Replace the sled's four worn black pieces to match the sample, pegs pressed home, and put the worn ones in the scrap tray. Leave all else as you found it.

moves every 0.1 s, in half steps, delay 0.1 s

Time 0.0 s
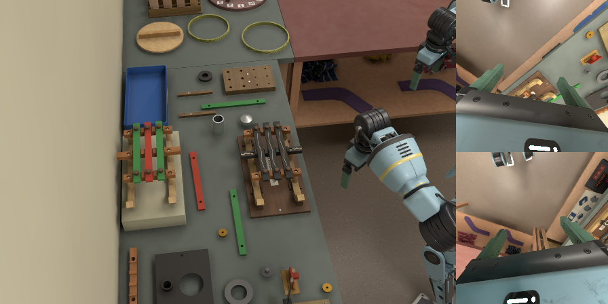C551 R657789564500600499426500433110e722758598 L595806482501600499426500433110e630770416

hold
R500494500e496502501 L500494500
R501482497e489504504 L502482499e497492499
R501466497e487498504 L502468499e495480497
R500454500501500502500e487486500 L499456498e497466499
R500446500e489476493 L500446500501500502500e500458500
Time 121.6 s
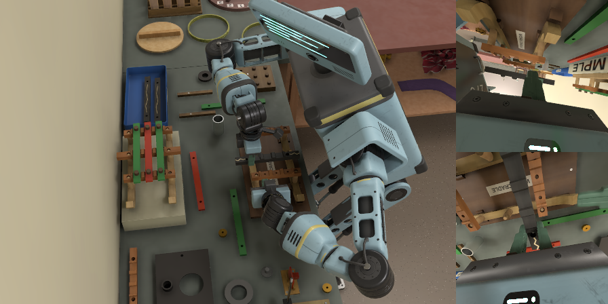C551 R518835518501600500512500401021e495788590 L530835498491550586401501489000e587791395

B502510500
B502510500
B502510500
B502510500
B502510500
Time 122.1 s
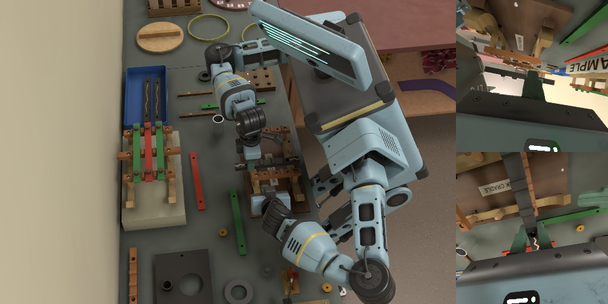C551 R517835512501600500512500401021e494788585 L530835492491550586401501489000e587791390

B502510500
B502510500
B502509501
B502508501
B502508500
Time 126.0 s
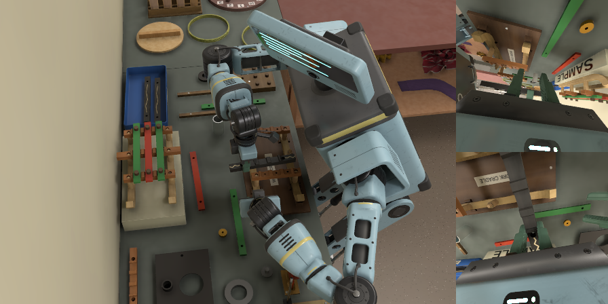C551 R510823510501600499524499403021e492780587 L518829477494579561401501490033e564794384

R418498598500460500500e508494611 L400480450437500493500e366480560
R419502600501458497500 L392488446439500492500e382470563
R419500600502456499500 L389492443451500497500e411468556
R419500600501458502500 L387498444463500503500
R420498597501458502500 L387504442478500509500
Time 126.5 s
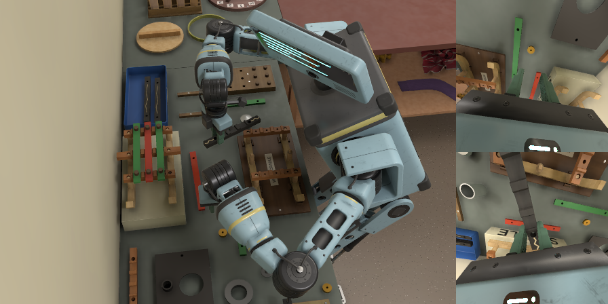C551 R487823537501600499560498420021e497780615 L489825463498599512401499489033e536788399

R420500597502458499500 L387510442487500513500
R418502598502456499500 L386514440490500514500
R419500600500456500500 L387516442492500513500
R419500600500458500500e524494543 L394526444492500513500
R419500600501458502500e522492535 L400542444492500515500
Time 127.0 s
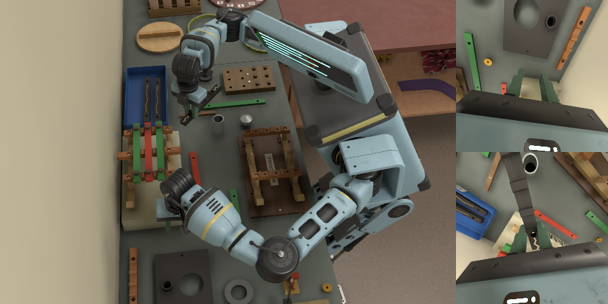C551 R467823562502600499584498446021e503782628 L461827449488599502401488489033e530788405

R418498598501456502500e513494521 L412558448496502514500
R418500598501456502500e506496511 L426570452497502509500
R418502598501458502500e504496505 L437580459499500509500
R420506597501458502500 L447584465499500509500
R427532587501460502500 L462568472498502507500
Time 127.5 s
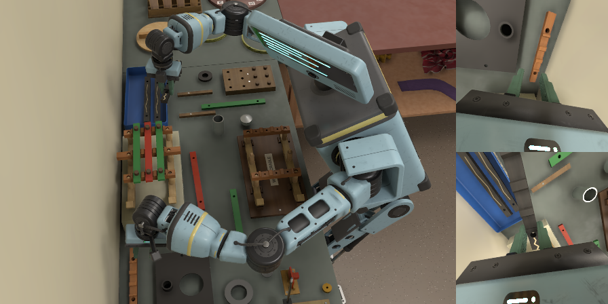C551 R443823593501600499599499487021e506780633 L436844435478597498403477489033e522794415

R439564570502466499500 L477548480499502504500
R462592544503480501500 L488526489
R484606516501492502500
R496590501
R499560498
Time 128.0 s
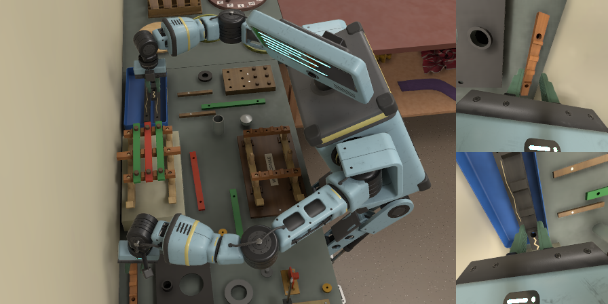C551 R432845606501600499600499508021e504790630 L432853432475597498404475489033e521797418

R499528498
R501508497
hold
hold
R500500500
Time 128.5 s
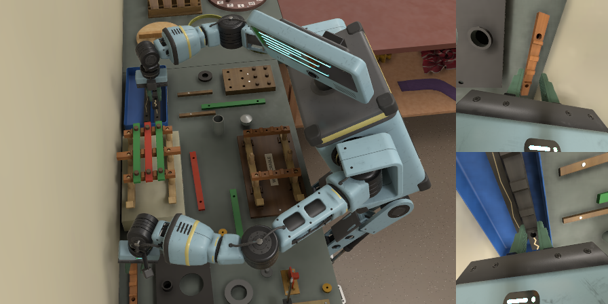C551 R432850606501600499600500508021e504791630 L432853432475597498404475490033e521797418

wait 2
R499516498 L497510497
R501534497498500501500 L492524494
R502548499 L489536497
R501550502 L489540499
R500542500 L491540499
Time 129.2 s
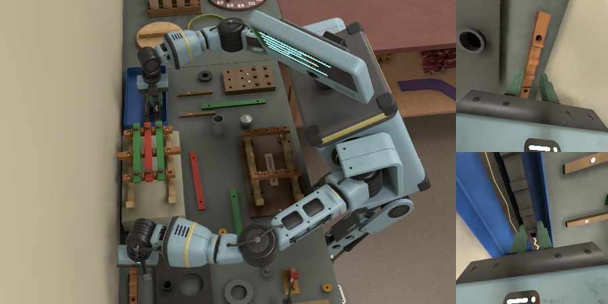C551 R432859606500600498600500508021e505796629 L430860431475597498404475489033e520800422

R499528498 L493532498
R499512498 L497522499
R500504500 L502516499501500496500
L511510501501500489500
L516504505501500483500
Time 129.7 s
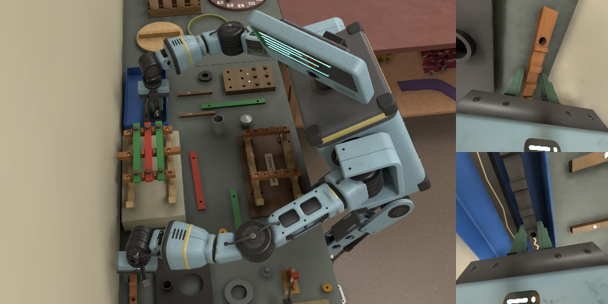C551 R432863606500600499600500508021e505798628 L430866431479598498403479489033e518802426

L522504503501500479500
L527506504503500478500
L526504502502500480500
L521502501501500483500
L516502503501500489500
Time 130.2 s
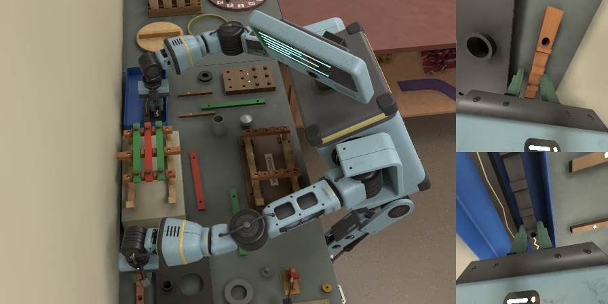C551 R432863606500600499600500508021e505798628 L436866431497600500401497489033e514800434

L511502501500500494500
L506500498
L501500502499500498467
L500500500
hold
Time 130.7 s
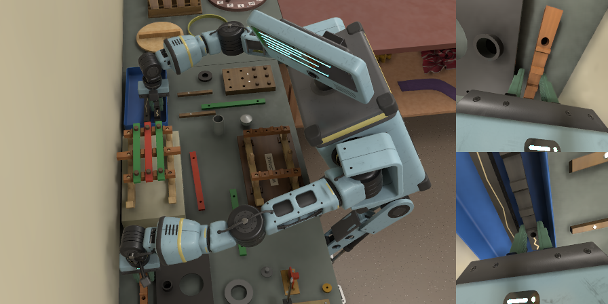C551 R432863606500600499600500508021e505798628 L438867432500600500401500489022e513799436

hold
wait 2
R500502500498500501510
R500502500498500501506
hold
hold
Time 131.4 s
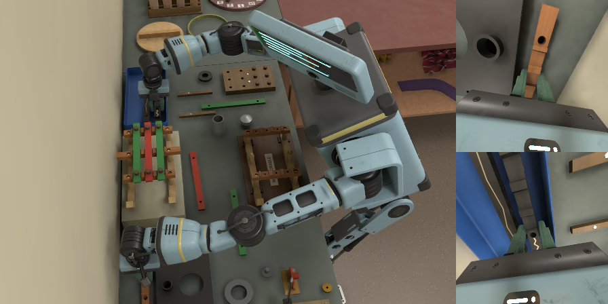C551 R432863606500600499600500508027e505798628 L438867431500600500401500489021e513799435

hold
hold
R500484500 L500482500
R500464500 L501460502
R500440500 L500430500e507466468
R502428499 L500408500e505454471
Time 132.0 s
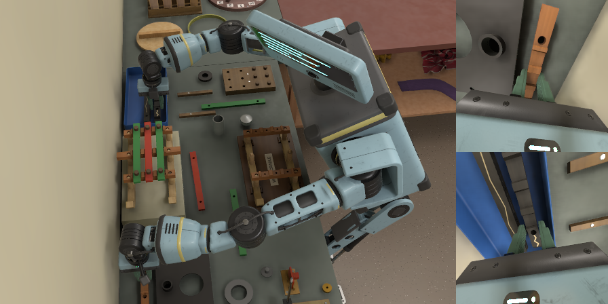C551 R432858606500600498600500508027e505795630 L438861432500600500401500489021e514796431

R500436500 L500388500502500499500e503444478
R500458500 L501376502e502442487
R500482500 L501372502e497440499
L500372500e497434509
R500500500 L500378500
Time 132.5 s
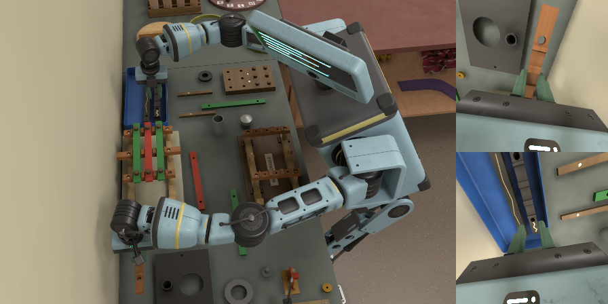C551 R432846606500600498600500508027e505790631 L438828431500600500401500489021e514779428

L500386500
L501414502
L501446502
L500476500
hold
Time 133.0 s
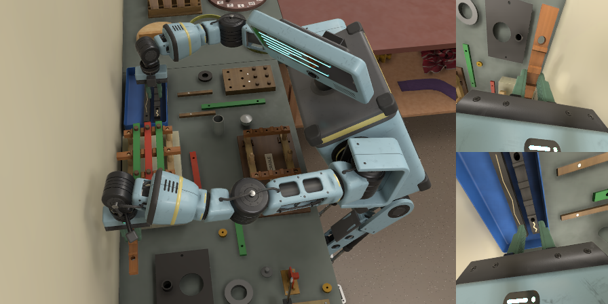C551 R432846606500600498600500508027e505790631 L438805432500600500401500489021e512767435

hold
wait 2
B499500500
B493496500
B482489500
R503498503500500500500 B469482500
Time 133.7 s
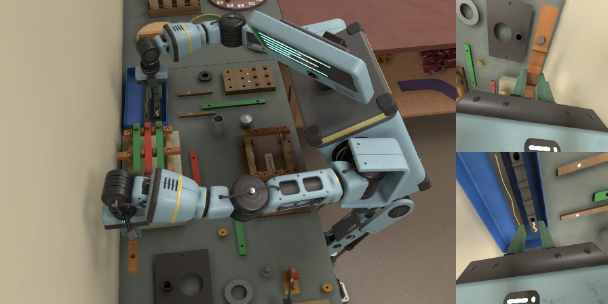C551 R433846607500600498600500508027e508791633 L439806432501600500401501489021e515767438

B459476500
B452472500
R503500501 B450471500
B451471500
L499500498 B456474500
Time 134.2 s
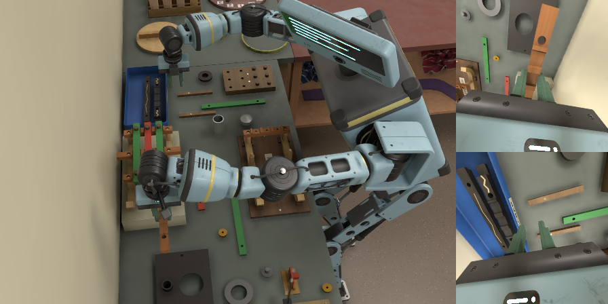C551 R454846622500600498600500508027e526790647 L459805448500600500401500489021e534767452

B465479500
B476486500
B489494500
hold
hold
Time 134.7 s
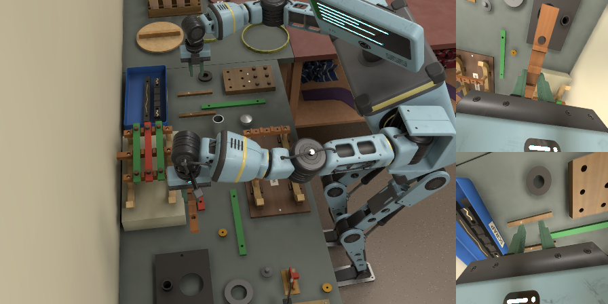C551 R470846635500600498600500508027e542791659 L475804460500600500401500489021e550767463

hold
hold
hold
hold
hold
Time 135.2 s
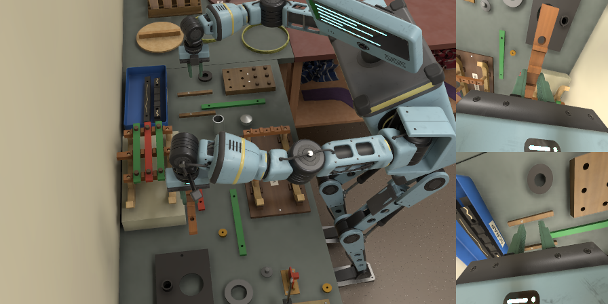C551 R469846634500600498600500508027e542791658 L475804459500600500401500489021e549767463

R517500493500516500506 L510506511500492500500
R534500487500534500500 L525510526500484500500
R545500483500544500500 L539516536500476500500
R549498482500548500500 L546520546502468499500
R551500482499552498500 L553524552502464499500e525526448
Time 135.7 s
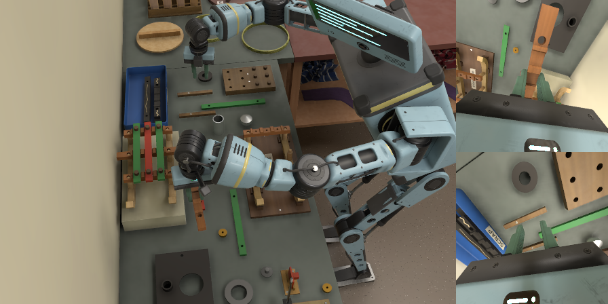C551 R476846631500600498598500482033e547792665 L481807465500600499403500475021e554775450

R558500477499560498500 L562528562500456500500e532512448
R567500474502568499500 L574534573502450499500e528510455
R573500472502572499500 L583538581501446497500e521516468
R574498470499576498500 L584538584501442497500e516520478
R574500470499576498500 L582540585502442499500e507524489
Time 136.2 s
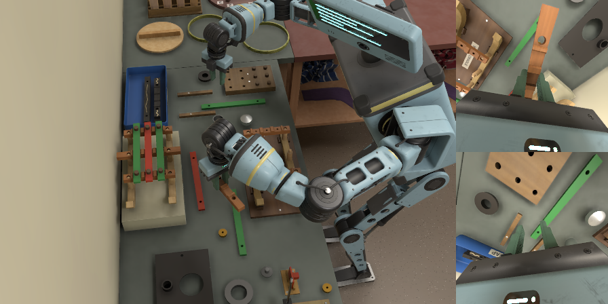C551 R494846624500600500570500429033e554793673 L500816484500600499424500435021e561779439

R573502472499576498500 L582538585502442499500e504524494
R569512474499572498500 L584540584501442497500e496524506
R558522477499562498500e515504514 L584538584501442497500e492522513
R536532486500538500500 L582540585502442499500
R515534493500514500500 L582538585500442500500
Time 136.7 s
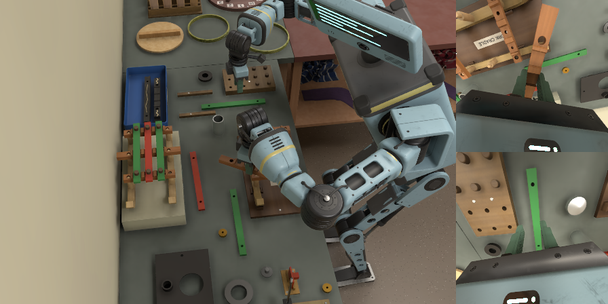C551 R512849617500600500514500401033e559794678 L524827507501600500470500405021e560786441

R504526499 L578542580500444500500
R500510500 L569542570502448499500
L544542547502468499500
L519538519501488497500
L506524504
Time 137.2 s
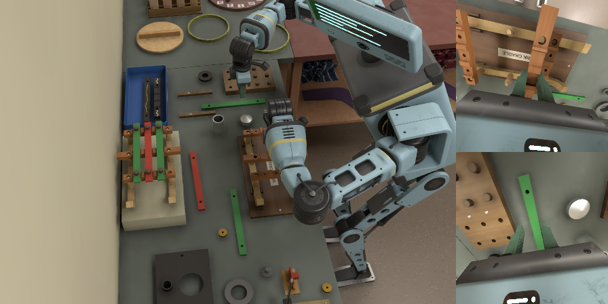C551 R513853616501600500511500401033e559796677 L541838524500600500510500400021e556793449

L500508500500500500500
hold
hold
hold
hold
R501516497 L495500516e490494516
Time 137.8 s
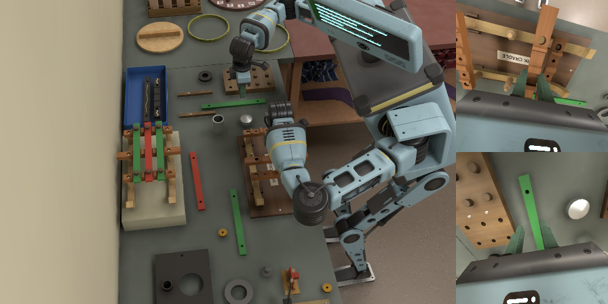C551 R513853616501600500511500401033e559796677 L541840524501600500510500401021e556794449

R503532497 L492500534501500502500e483492531
R503548497 L489500550
R501554497 L487502557
R500546500 L489508545501502502500
R500530500 L494516527
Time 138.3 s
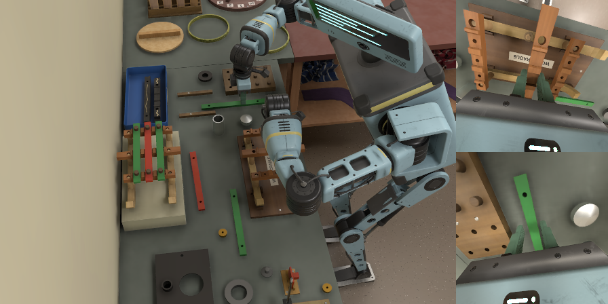C551 R514864616501600500511500401033e559800676 L538841535500600500510500401021e550793460

R502514499 L497520511
R502502499500500500467 L499520503
R500500500 L500520500
L500518500
L500518500500498500500
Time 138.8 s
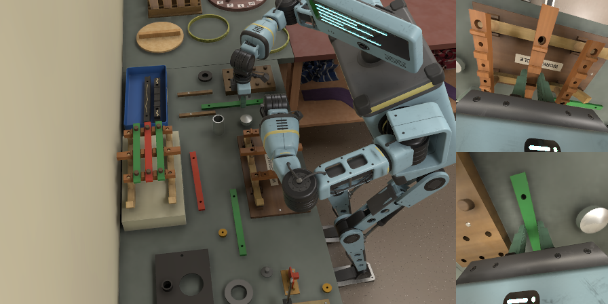C551 R514867616501600500511500401021e559801676 L538846538500600501509501400021e551796461

L502520499
L502522499
L502520499
L502518499
hold
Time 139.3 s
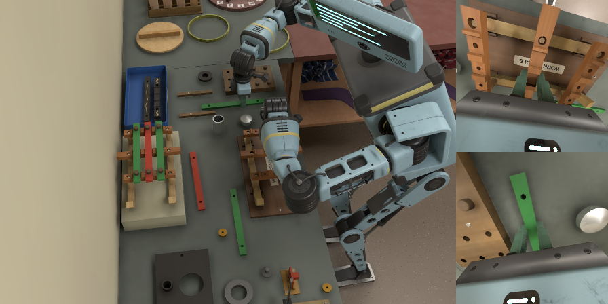C551 R514867616501600500511500401021e559801676 L538849538499600501510501401021e551798461

hold
hold
hold
R496500499
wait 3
L500508500
L500502500499500498511
L500500500
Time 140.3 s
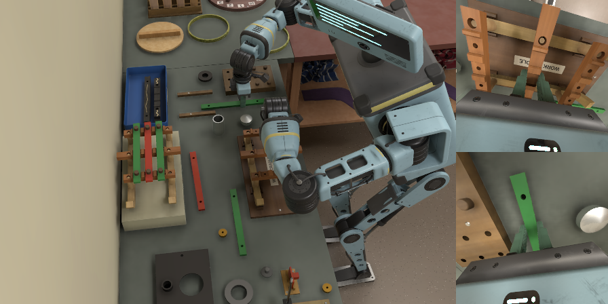C551 R513867616501600500511500401021e559801676 L538849538499600501510501401021e551798461

hold
hold
hold
hold
R500486500 L500482500
R500466500 L499462498
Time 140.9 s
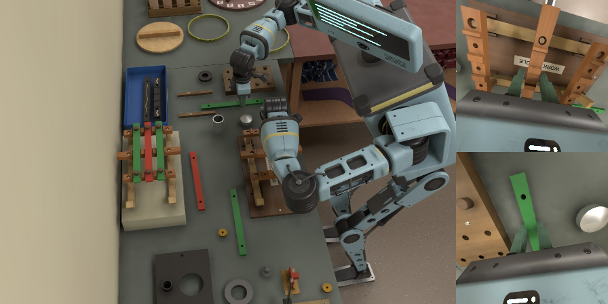C551 R513866616501600500511500401021e559801676 L538847538500600501510501401032e551797461

R500440500 L496442487500508500500
R500420500 L488436470500520500500e503456476
R502400493 L472456438500544500500
R507396483500496500500e487460498 L457486407500564500500
R517416461500478500500 L452500391500572500500
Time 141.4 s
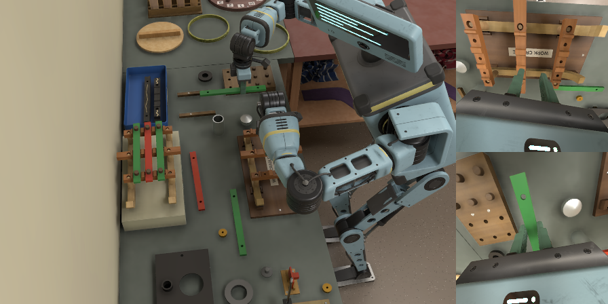C551 R514843614500600499512499401021e557793677 L532835525500600501479501402032e554790451

R527444441500458500500 L452502389498576501500
R538472421499442498500 L451500394498576501500
R544492408499434498500 L452500396497574499500
R546500401500434500500 L454500395497574499500e535488457
R545500399500434500500 L454502397498574501500e535486459
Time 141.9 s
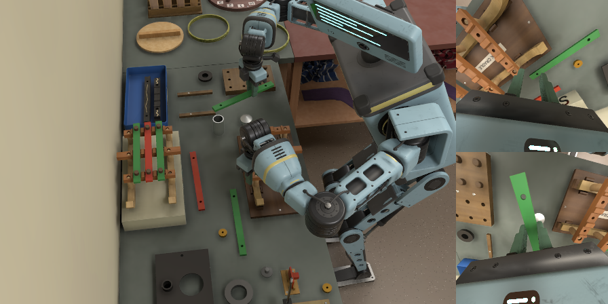C551 R524835592501600500561499421021e546792664 L519836495501600500421501439032e565788434

R547500399500432500500 L456510403500574500500
R549500396500430500500e452500410 L461520412500572500500
R548502394500430500500e456498403 L470546432498552501500
R548500394499430498500 L479574454499528503500
R547500399499432498500 L491574478
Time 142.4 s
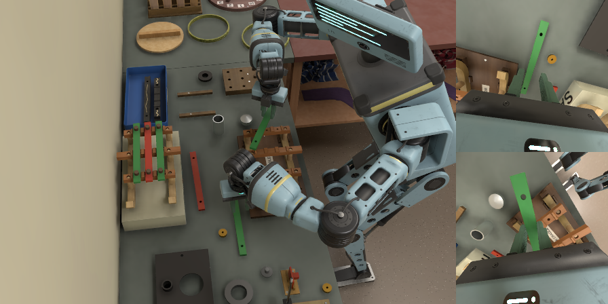C551 R536835566501600501595499470021e535792644 L510843475501600500401501485032e571788429

R545502406498436501500 L498552492
R534512435498456501500 L500528500
R517522467498478501500
R505518490 L499500503
hold
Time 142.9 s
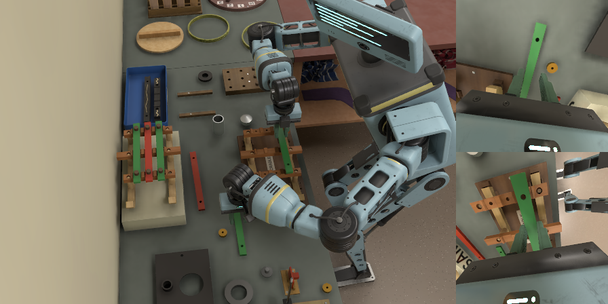C551 R545838548501600500599499511021e530795622 L509853474500600500401500488032e572794429

R500500500500500500500 L500500500
hold
hold
R498500501
hold
hold
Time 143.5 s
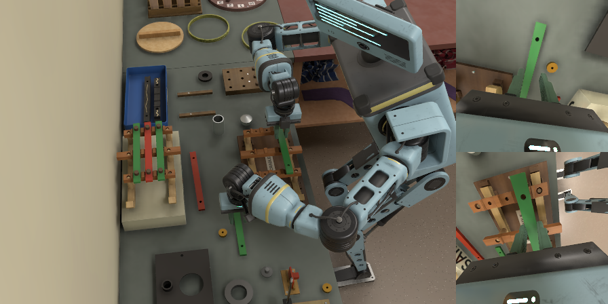C551 R545838548501600500599499511021e530795622 L509853474500600500401500488032e572794429

R500510500499500498500 L502516499
R500520500497500499500 L503534497
R498524501 L503550497499500498500
R498522501 L502554499
R500518500 L502546499
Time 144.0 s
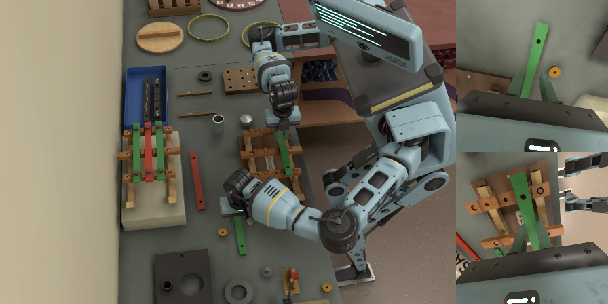C551 R544842548501600499599499511021e531798623 L509861473501600500401501488032e572798430

R500514500 L502530499
R500508500 L502516499
L500506500500500500468
L498500501
hold
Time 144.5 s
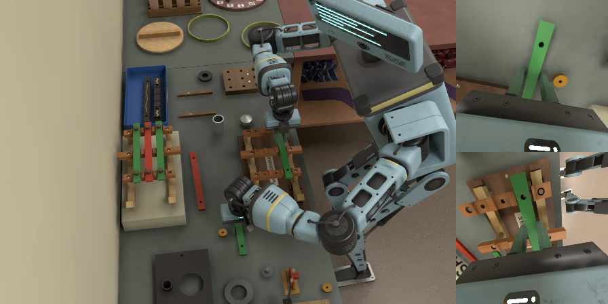C551 R544845548501600500599499511021e531799623 L510867473501600500401501488022e572800430

hold
hold
hold
R500502500500500500510
R500502500500500500507
hold
